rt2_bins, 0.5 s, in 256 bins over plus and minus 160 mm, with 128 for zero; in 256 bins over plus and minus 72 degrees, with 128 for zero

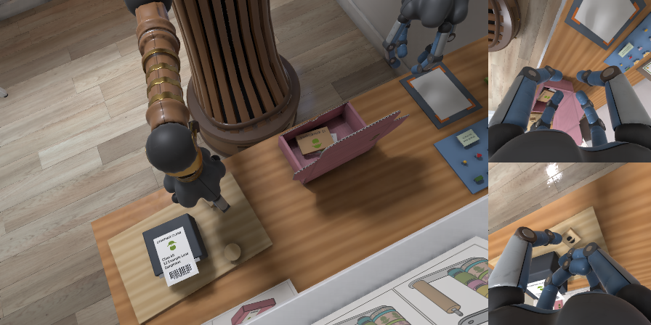R 609 -328 882, 0 0 -100, 93 37 0, 52, tips 0 -34 176, -15 0 151, 0 37 179, 25 0 113. L 553 255 978, 27 -13 -96, 25 97 -6, 46, tips 0 32 179, 33 0 179, 0 -33 178, -33 0 179. Base. Camera 837 -270 1601, -33 8 -94, 42 91 -7

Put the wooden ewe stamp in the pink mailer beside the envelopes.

0 130 129 100 128 128 125 187 128 128 128 128 128 128 128 128 128 128 128 128 128 128 128 128 128 128 196 128 128 128 128 128 128 128 128 128 128 128 128 128 128 128
